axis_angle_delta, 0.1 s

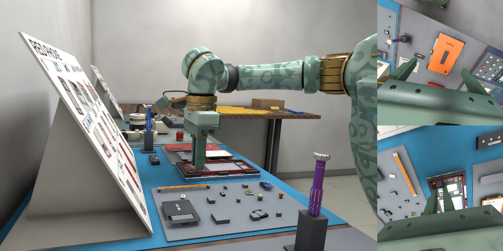R 546 -251 34, 0 0 -100, -15 -99 0, 14. L 535 224 234, 0 0 -100, 0 100 0, 110. Base. Camera 807 268 221, -40 -90 -18, -91 40 5

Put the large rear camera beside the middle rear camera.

right position: -1.1 2.1 1.1; rotation: 0.00 0.01 -1.00 3.0; gripper: 2.2
left position: 0.0 0.0 0.0
base: 0.0 0.0 0.0
